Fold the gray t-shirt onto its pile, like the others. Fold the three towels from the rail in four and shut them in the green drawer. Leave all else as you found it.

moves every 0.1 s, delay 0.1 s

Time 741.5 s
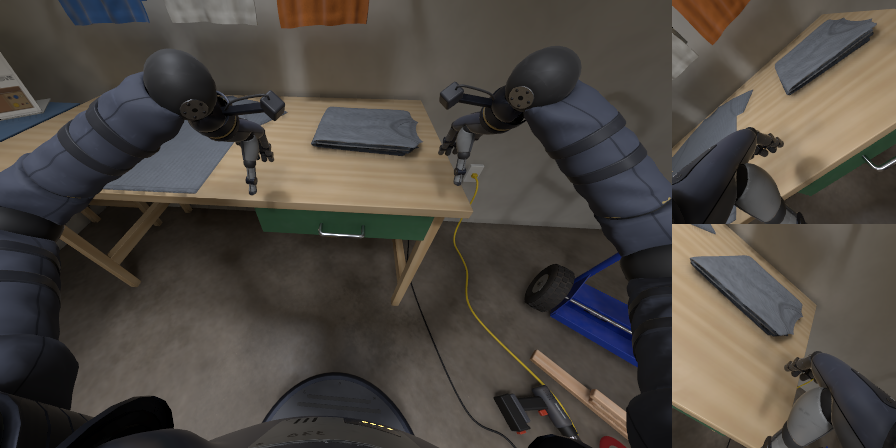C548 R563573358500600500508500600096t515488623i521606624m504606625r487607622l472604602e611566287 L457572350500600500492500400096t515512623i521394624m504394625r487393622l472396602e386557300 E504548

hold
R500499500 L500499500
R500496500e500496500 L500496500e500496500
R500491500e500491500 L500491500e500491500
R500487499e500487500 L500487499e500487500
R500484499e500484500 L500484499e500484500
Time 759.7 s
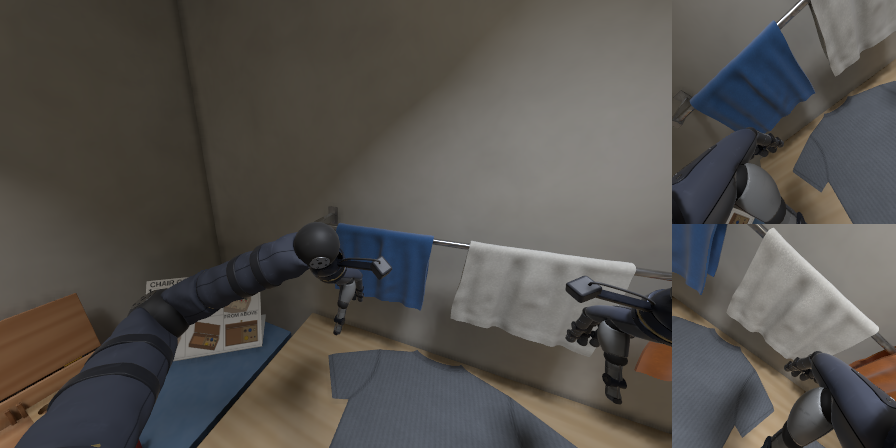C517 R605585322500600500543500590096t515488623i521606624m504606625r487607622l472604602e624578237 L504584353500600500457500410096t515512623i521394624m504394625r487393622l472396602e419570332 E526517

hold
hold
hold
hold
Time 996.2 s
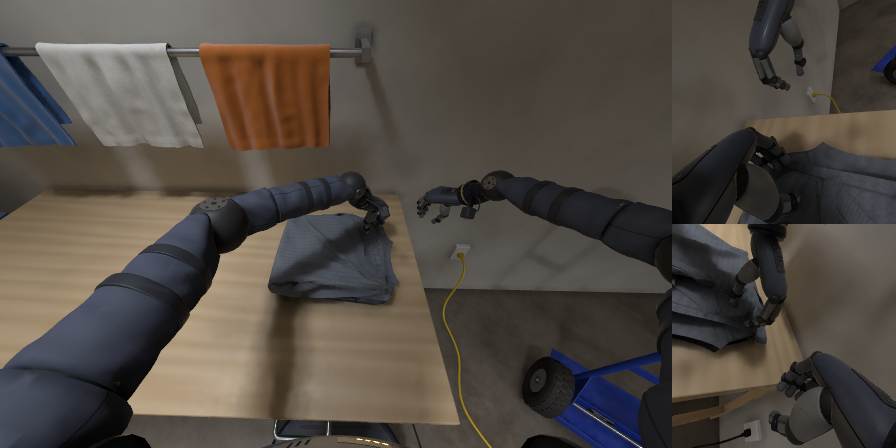C546 R573628379501599514425491566026t515527624i521568625m504568625r487568622l473570609e615558287 L528634374497600498422496438034t515478624i521429625m504428625r487428621l472427609e447569314 E500546

hold
L500501500
hold
hold
hold
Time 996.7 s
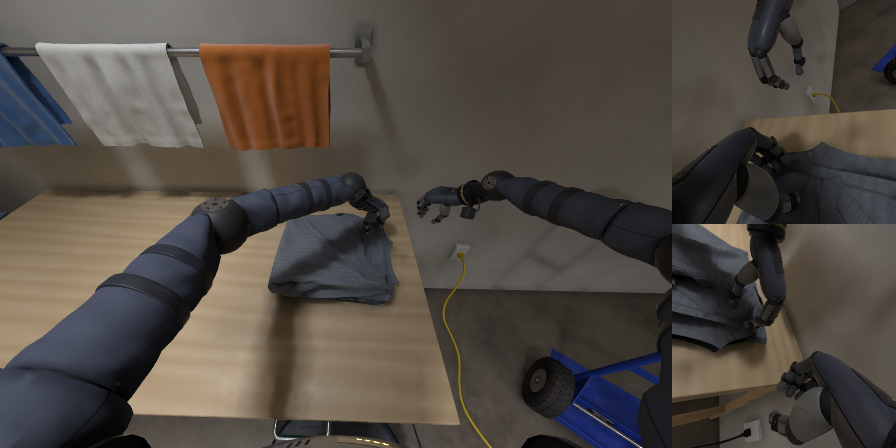C546 R573628379501599514425491566026t515527624i521568625m504568625r487568622l473570609e615558287 L528634374497600498422496438034t515478624i521429625m504428625r487428621l472427609e448570314 E500546

L500501499
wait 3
Lt500494500i500504500m500505500r500505500l500505500
hold
Lt500494500i500504500m500505500r500505500l500505500
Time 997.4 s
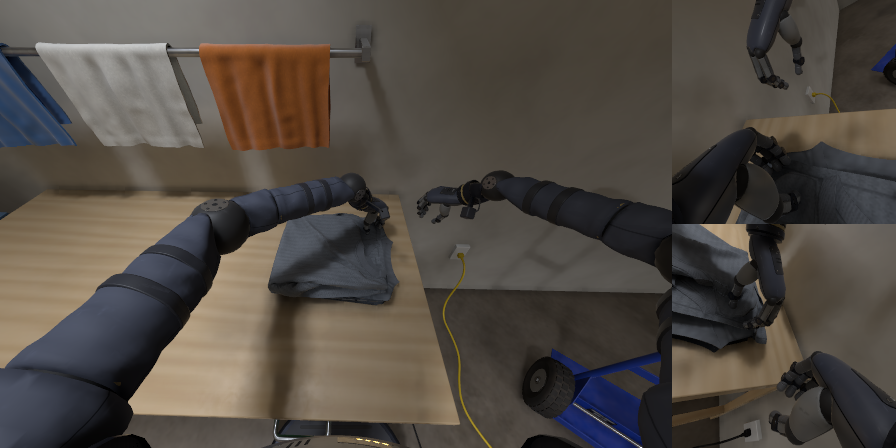C546 R573628379501599514425491566026t515527624i521568625m504568625r487568622l473570609e615558287 L528635374497600498422496438033t515477625i521429625m504429625r488429621l472427609e448570314 E500546

Lt500495500i500504500m500505500r500505500l500505500
Lt500495500i500504500m500505500r500505500l500505500
L500501500i500504500m500505500r500505500l500505500
Lt500495500i500504500m500505500r500505500l500505500
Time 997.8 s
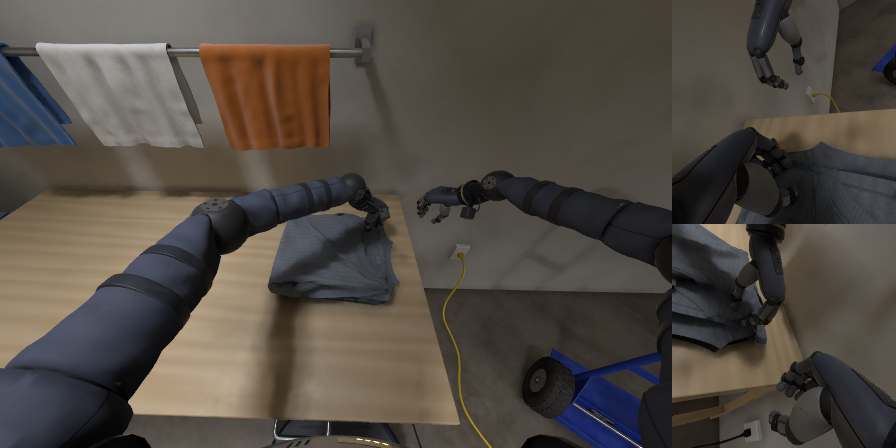C546 R573628379501599514425491566026t515527624i521568625m504568625r487568622l473570609e615558287 L528635374497600498422496438020t515470625i521435625m504436626r488436622l472434609e448570314 E500546

L500501500t500495500i500504500m500505500r500505500l500505500
Lt500494500i500504500m500506500r500505500l500505500
L500501500t500494499i500505500m500506499r500505500l500506500
Lt500493499i500505500m500506499r500505500l500506500
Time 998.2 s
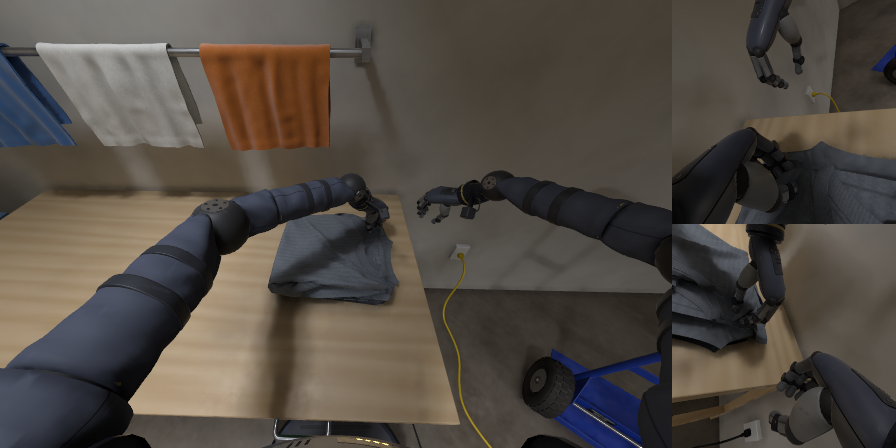C546 R573628379501599514425491566026t515527624i521568625m504568625r487568622l473570609e615558287 L528635374497600498422496438011t515466625i521440625m504442626r487442622l472440609e448570314 E500546

Lt500493499i500505500m500506499r500505500l500506500
L500502500i500505500m500505500r500505500l501506500
Lt500494500i500505500m500505500r500505500l501505500
Lt500498499i500506499m500506499r500506500
